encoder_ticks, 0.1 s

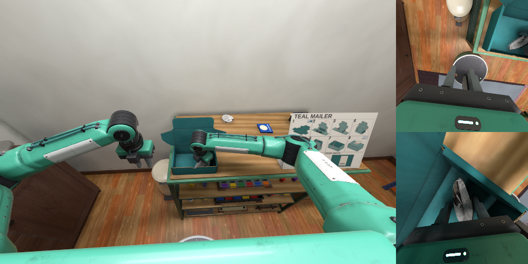R joints 65 22 -88 100 57 -91 124, 536 -51 28, 12 -12 -99, -72 -70 0, 54. L joints 67 50 -68 131 81 -102 76, 430 198 196, 1 0 -100, -1 -100 0, 30. Torso joints 719. Base. Camera 137 -3 662, 71 -4 -71, -5 -100 0
2783,2303,1046,3184,2698,1008,3457,54,2811,2618,1274,3535,2967,886,2915,30,719,0,0,2048

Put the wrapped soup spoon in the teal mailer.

2802,2306,1059,3205,2720,983,3464,54,2811,2619,1274,3536,2967,886,2915,30,719,0,0,2048
